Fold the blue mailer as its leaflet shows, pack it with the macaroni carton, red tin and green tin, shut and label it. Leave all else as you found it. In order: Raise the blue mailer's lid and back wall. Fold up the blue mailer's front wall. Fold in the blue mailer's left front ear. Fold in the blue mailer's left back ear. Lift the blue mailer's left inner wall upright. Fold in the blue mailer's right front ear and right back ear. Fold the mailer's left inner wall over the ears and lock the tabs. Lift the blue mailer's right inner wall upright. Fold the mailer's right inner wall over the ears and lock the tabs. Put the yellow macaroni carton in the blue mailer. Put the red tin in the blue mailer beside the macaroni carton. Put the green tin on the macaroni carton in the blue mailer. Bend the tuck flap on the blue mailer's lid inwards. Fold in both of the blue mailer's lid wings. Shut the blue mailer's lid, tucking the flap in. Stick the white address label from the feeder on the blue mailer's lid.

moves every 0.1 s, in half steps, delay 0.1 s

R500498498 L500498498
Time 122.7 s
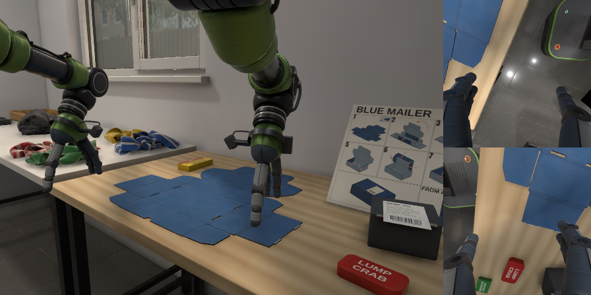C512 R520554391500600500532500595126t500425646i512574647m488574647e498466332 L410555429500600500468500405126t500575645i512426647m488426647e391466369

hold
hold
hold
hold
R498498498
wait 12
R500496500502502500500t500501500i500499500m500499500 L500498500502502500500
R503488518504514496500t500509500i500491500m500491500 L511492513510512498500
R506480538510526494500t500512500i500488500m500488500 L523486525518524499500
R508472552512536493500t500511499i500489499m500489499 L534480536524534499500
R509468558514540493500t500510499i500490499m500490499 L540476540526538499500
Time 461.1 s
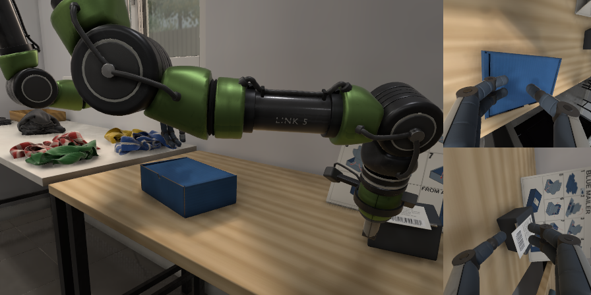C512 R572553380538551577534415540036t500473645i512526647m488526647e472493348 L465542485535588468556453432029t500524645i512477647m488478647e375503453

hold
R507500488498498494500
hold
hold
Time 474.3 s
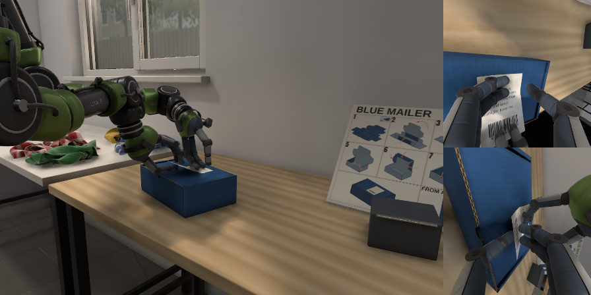C512 R467552453563558551545418536005t500489645i512512646m488511647e425505346 L486554462535588468556453431027t500524645i512479646m488480646e381502451

Rt500487501m500507500
Rt500490500 Lm500487503
R498498498t500494500m500502500 Li500492502m500486503
Rt500497500
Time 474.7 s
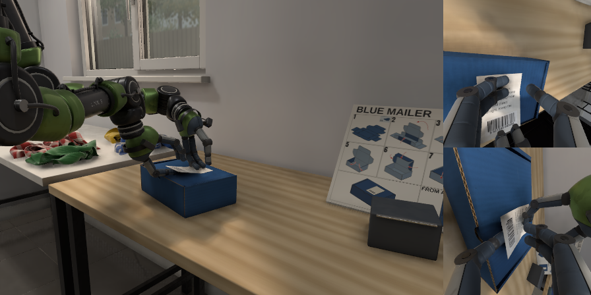C512 R468552453564558552545418536027t500475645i512519646m488519647e425505346 L486553462535588468556453432028t500524645i512478646m488479646e381502451

Rt500499500 Li500491503m500485503
Rt500501500
Lm500484503
Rt500502500
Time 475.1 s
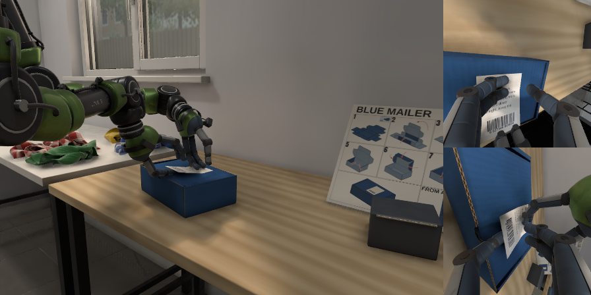C512 R468552453564558552545418536028t500474645i512520646m488520647e425505346 L486553462535588468556453432028t500524645i512478646m488479646e381502451

Rt500502500 Li500491502m500484503
Rt500503500
R498500498 Li500490502m500483503
R496498498t500502500
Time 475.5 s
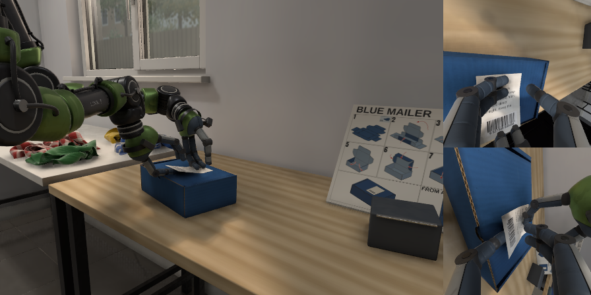C512 R467552453563558551545418536026t500477645i512520646m488520647e425505346 L486553462535588468556453432028t500524645i512478647m488479646e381502451

hold
R494498496t500501500 Lm500483503
hold
R494498494 Lm500482503
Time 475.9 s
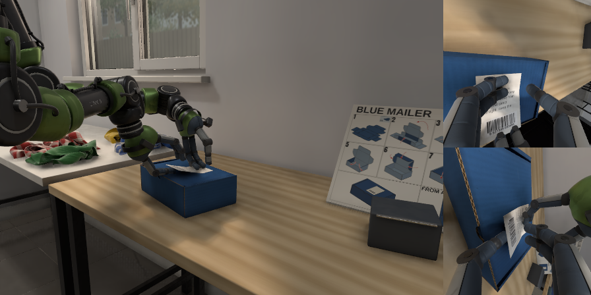C512 R467551453563558552545418536024t500479646i512520646m488520647e425505346 L486553462535588468556453432029t500524645i512477646m488478646e381502451

R492498494
R492498494
R492498494
R492498494 Lm500481503
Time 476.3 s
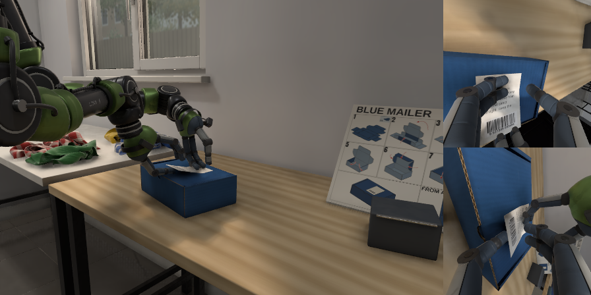C512 R467551453564557552545418536023t500479646i512520646m488520647e425505345 L486553462535588468556453432029t500524645i512477646m488478646e381502451

R490498492
R492498496
R494500496
R494500498
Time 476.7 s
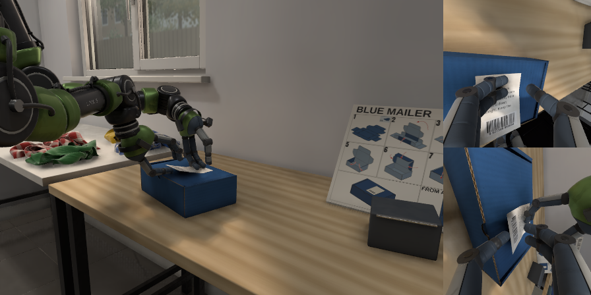C512 R465551451563558551545418536023t500479645i512520646m488520647e425505344 L486553462535588468556453432029t500524645i512477647m488478646e382502451

R494500496 Lm500481503
R494498496
R494498496 Li500491503
R494500496 Lm500480504
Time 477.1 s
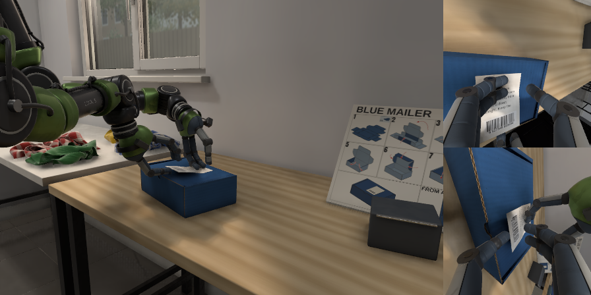C512 R465551451563558552545418536023t500479645i512520646m488520647e425505343 L486553462535588468556453432029t500524645i512477647m488478646e381502451

R494500496
R494500496 L496514500
R494500496 Li500491502m500480503
R494500496
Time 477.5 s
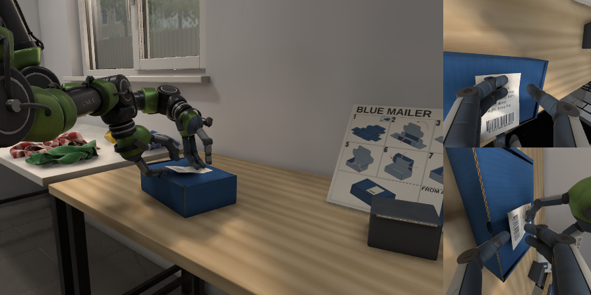C512 R464551450563558552545418536023t500479645i512520646m488520647e425505342 L486553462535588468556453432030t500524645i512477647m488477647e381502451

R492500494
R490500492
R488500491
R488500491
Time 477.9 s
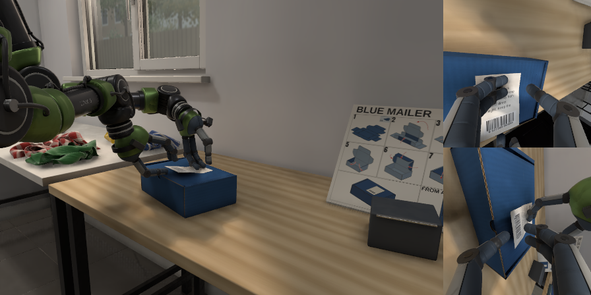C512 R462551449563558551545418536023t500479645i512520646m488520647e425505341 L486553462535588468556453432030t500524645i512477647m488477647e381502451

R488500491
R488500491 Li500492501
hold
hold
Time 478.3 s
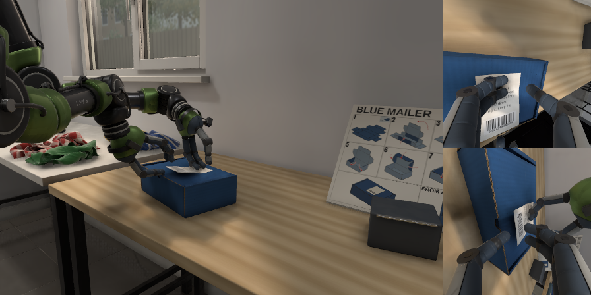C512 R460551447563558551545418536023t500479645i512520646m488520647e425505339 L486553462535588468556453432030t500524645i512476647m488477647e381502451

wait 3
R500502500
R500502502 Lm500479502
Li500493501
hold
